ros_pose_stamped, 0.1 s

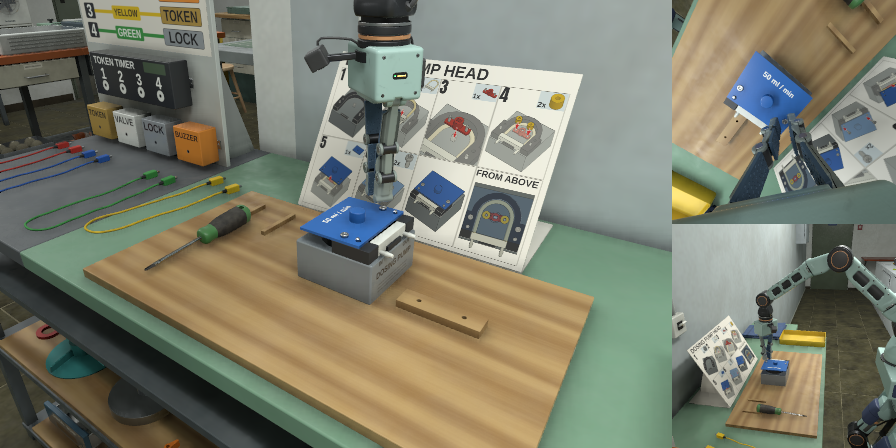R 606 -68 938, 1 0 -100, 58 81 0, 15. Base. Camera 65 -375 1191, 73 51 -45, 57 -82 0
pose: {position: {x: 0.6061, y: -0.0680, z: 0.9378}, orientation: {x: 0.306, y: 0.952, z: -0.001, w: 0.005}}
gripper: {position: 0.0153}
base: {forward: 0.0000, left: 0.0000, turn_left: 0.000}

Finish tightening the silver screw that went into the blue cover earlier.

pose: {position: {x: 0.6059, y: -0.0680, z: 0.9252}, orientation: {x: 0.307, y: 0.952, z: -0.001, w: 0.005}}
base: {forward: -0.0001, left: 0.0002, turn_left: 0.000}
